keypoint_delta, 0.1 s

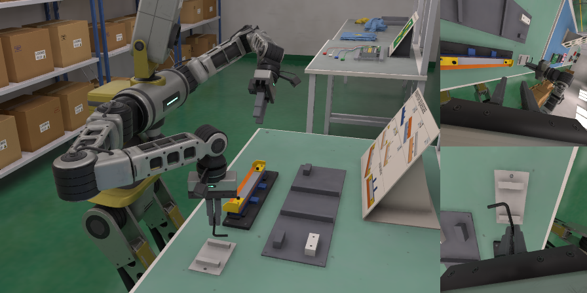R -21 576 956, 3 100 7, -100 2 4, 5. L 102 411 1235, -23 71 -67, -24 -71 -67, 29. Base. Camera 650, -1 38 93, 100 1 0

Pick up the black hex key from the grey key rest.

R511481518500495531512498516 L500500500 B500500500
